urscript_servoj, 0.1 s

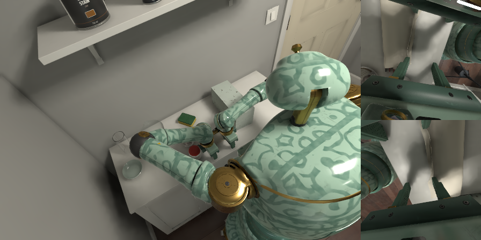R joints 74 10 -95 103 104 -116 48, 359 -8 16, -1 -13 -99, 100 -7 0, 56. L joints 102 29 -127 121 89 -60 18, 364 102 16, 0 -13 -99, -100 6 0, 56. Torso joints 301. Base. Camera -72 360 936, 61 -20 -77, -52 -84 -19
servoj([1.2958, 0.1810, -1.6505, 1.8048, 1.8235, -2.0270, 0.8290]) # right
rq_move(126) # right
servoj([1.7791, 0.5101, -2.2080, 2.1056, 1.5454, -1.0452, 0.3177]) # left
rq_move(125) # left
set_torso([0.301])
set_base([0.000, 0.000, 0.0000])

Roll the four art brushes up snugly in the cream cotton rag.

servoj([1.3061, 0.1766, -1.6643, 1.8384, 1.8377, -2.0302, 0.8698]) # right
servoj([1.7799, 0.5164, -2.2093, 2.1485, 1.5201, -1.0603, 0.3668]) # left
